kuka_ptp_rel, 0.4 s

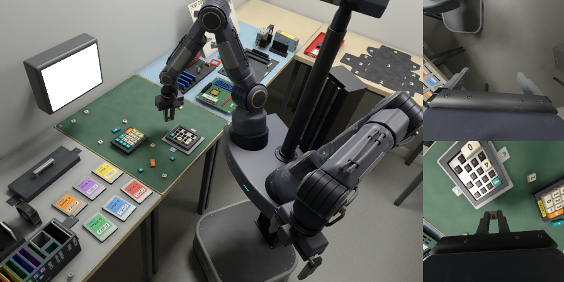R joints -6 26 -48 122 6 27 44, 314 -387 72, 0 0 -100, 100 8 0, 17. L joints 16 -5 -3 92 -19 87 -19, 326 412 358, 0 0 -100, 0 100 0, 110. Torso joints 550. Base. Camera 708 623 1054, -37 -60 -71, -90 42 11

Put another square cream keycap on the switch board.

R: PTP_REL {A1 -9.74, A2 -3.02, A3 -0.22, A4 12.97, A5 -10.06, A6 -8.37, A7 -5.46}
R: GRIP(12.8)
L: PTP_REL {A1 -0.02, A2 0.07, A3 0.02, A4 -0.04, A5 -0.01, A6 0.01, A7 0.05}
